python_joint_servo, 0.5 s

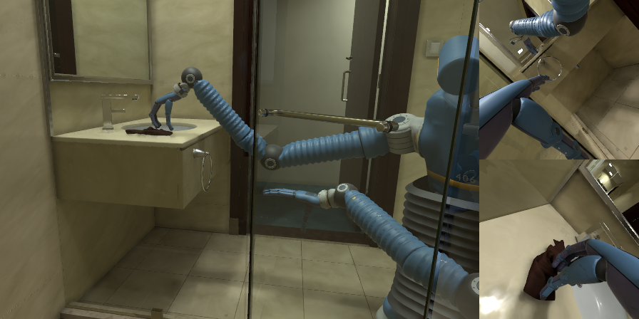R joints 86 52 6 71 17 -96 11, 793 -915 814, 7 -7 -100, 71 -70 9, 46, tips 15 9 144, 23 70 142, 6 71 142, -10 71 137. L joints 85 0 -89 112 4 -56 59, 507 -431 506, 26 -49 -84, -39 74 -55, 116, tips 15 27 139, 27 -161 111, 4 -173 117, -18 -163 112. Torso joints 30. Camera 1355 408 976, -57 -79 -21, -81 58 2
right.servo_j([1.509, 0.902, 0.109, 1.243, 0.290, -1.677, 0.195])
right.gripper.move(0.046)
right.move_thumb(0.015, 0.009, 0.144)
right.move_index(0.023, 0.070, 0.142)
right.move_middle(0.006, 0.071, 0.142)
right.move_ring(-0.010, 0.071, 0.137)
left.servo_j([1.485, 0.003, -1.549, 1.962, 0.069, -0.975, 1.022])
left.gripper.move(0.116)
left.move_thumb(0.015, 0.027, 0.139)
left.move_index(0.027, -0.161, 0.111)
left.move_middle(0.004, -0.173, 0.117)
left.move_ring(-0.018, -0.163, 0.112)
torso.move(0.030)

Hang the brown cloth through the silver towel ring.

right.servo_j([1.490, 0.900, 0.117, 1.239, 0.293, -1.669, 0.196])
right.gripper.move(0.030)
right.move_thumb(0.015, 0.024, 0.146)
right.move_index(0.022, 0.061, 0.140)
right.move_middle(0.006, 0.065, 0.141)
right.move_ring(-0.011, 0.065, 0.137)
left.move_index(0.027, -0.160, 0.112)
left.move_ring(-0.018, -0.162, 0.112)
